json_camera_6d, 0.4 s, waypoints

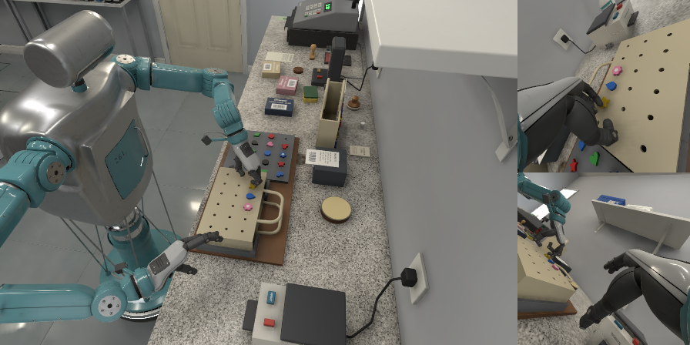R -132 198 790, 66 14 74, 52 -80 -30, 96, tips 15 -12 123, 21 106 124, 4 106 125. L -34 24 1047, -2 67 74, -70 -54 47, 18, tips 17 -23 106, 17 -70 107, 7 -43 74. Base. Camera 859, 0 -70 -72
{"right": {"position": [-0.132, 0.198, 0.790], "rotation": [-0.551, -0.580, 0.600, 0.517, -0.802, -0.301], "gripper": 0.096, "thumb": [0.015, -0.012, 0.123], "index": [0.021, 0.106, 0.124], "middle": [0.004, 0.106, 0.125]}, "left": {"position": [-0.034, 0.024, 1.047], "rotation": [-0.712, 0.509, -0.483, -0.701, -0.538, 0.468], "gripper": 0.018, "thumb": [0.017, -0.023, 0.106], "index": [0.017, -0.070, 0.107], "middle": [0.007, -0.043, 0.074]}, "base": [0.000, 0.000, 0.000]}

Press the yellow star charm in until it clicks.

{"right": {"position": [-0.132, 0.198, 0.790], "rotation": [-0.551, -0.580, 0.600, 0.517, -0.802, -0.301], "gripper": 0.096, "thumb": [0.015, -0.012, 0.123], "index": [0.021, 0.106, 0.124], "middle": [0.004, 0.106, 0.125]}, "left": {"position": [-0.034, 0.041, 1.064], "rotation": [-0.713, 0.508, -0.484, -0.701, -0.540, 0.466], "gripper": 0.019, "thumb": [0.017, -0.023, 0.106], "index": [0.017, -0.070, 0.107], "middle": [0.007, -0.043, 0.074]}, "base": [0.000, 0.000, 0.000]}
